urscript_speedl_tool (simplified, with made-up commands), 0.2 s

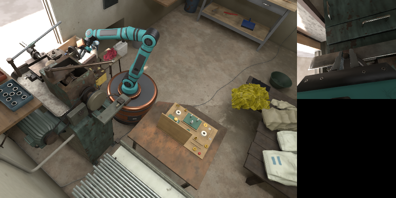R -470 1166 1199, -45 65 -62, 81 -1 -59, 19. Base. Camera 2077, 10 82 56, 99 -13 0

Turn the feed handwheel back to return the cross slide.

speedl(in_tool([-0.089, 0.147, -0.077, 0.00, 0.00, 0.00]), a=5)
rq_move(218)
set_base([0.000, 0.000, 0.00])
